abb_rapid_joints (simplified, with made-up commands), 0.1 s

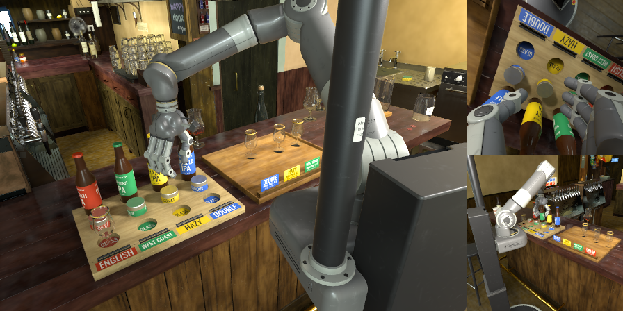R joints 8 47 68 100 -69 79 -79, 484 348 171, -1 1 -100, -65 76 1, 66, tips 0 -46 176, 30 44 178, 0 43 178, -30 43 178. Torso joints 987. Base. Camera -376 403 622, 85 -25 -46, -29 -95 -4
MoveAbsJ [8.3,47.0,68.0,100.1,-69.0,78.5,-79.2], v10, fine, tool0;
g_MoveTo 66.2;
Set_thumb [0.0,-46.1,175.9];
Set_index [30.3,43.8,177.7];
Set_middle [0.0,43.5,177.8];
Set_ring [-30.3,43.5,177.9];
Set_torso [987.4];
Set_base [0.0,0.0,0.0];

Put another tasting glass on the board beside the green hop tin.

MoveAbsJ [13.9,45.8,67.6,101.0,-68.2,78.2,-79.8], v400, fine, tool0;
g_MoveTo 65.5;
Set_thumb [0.0,-45.8,176.0];
Set_index [30.3,43.9,177.8];
Set_middle [0.0,43.6,177.8];
Set_ring [-30.3,44.1,177.9];
